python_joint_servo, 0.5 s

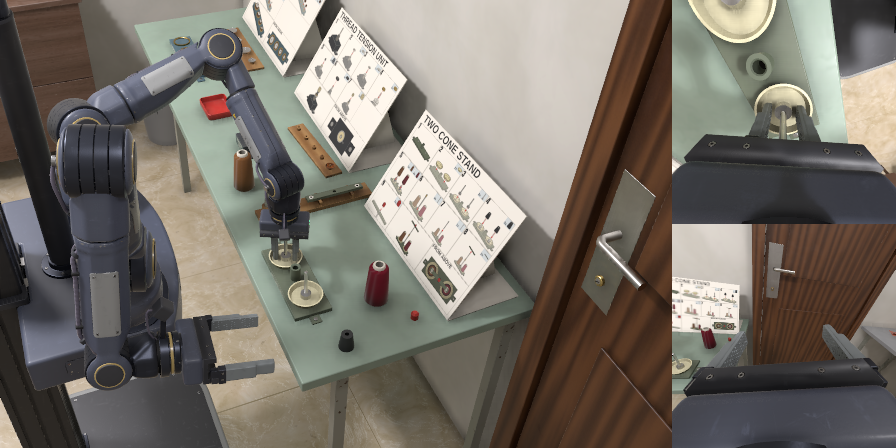R joints 105 4 0 140 83 91 2, 227 -446 361, 99 -13 -11, -10 -97 24, 110. L joints 9 75 33 96 99 -52 -40, 446 40 28, 1 0 -100, -90 43 0, 34. Torso joints 575. Base. Camera 15 -1174 1302, 31 67 -67, 92 -39 4
right.servo_j([1.839, 0.068, -0.002, 2.449, 1.450, 1.586, 0.029])
right.gripper.move(0.110)
left.servo_j([0.153, 1.303, 0.568, 1.679, 1.731, -0.914, -0.691])
left.gripper.move(0.034)
torso.move(0.575)
base.move(0.000, 0.000, 0.000)

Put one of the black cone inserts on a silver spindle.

left.servo_j([0.153, 1.215, 0.620, 1.720, 1.801, -0.959, -0.700])
